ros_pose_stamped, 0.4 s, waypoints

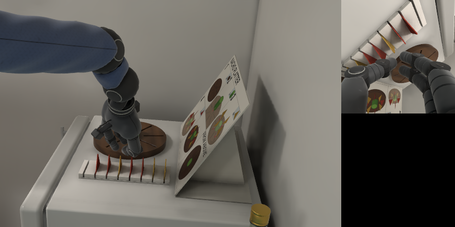R 693 -90 88, -5 54 -84, -73 55 41, 3, tips 0 -14 176, 15 12 178, -15 12 177. Camera 839 -1066 607, -3 92 -39, 100 6 6
pose: {position: {x: 0.6928, y: -0.0899, z: 0.0884}, orientation: {x: -0.389, y: 0.876, z: 0.271, w: 0.089}}
gripper: {position: 0.0032}
thumb: {thumb_x: 0.0000, thumb_y: -0.0136, thumb_z: 0.1764}
index: {index_x: 0.0152, index_y: 0.0121, index_z: 0.1779}
middle: {middle_x: -0.0152, middle_y: 0.0121, middle_z: 0.1775}

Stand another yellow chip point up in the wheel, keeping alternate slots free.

pose: {position: {x: 0.6932, y: -0.0904, z: 0.0670}, orientation: {x: -0.391, y: 0.875, z: 0.271, w: 0.089}}
gripper: {position: 0.0037}
thumb: {thumb_x: 0.0000, thumb_y: -0.0129, thumb_z: 0.1764}
index: {index_x: 0.0152, index_y: 0.0125, index_z: 0.1780}
middle: {middle_x: -0.0152, middle_y: 0.0114, middle_z: 0.1775}
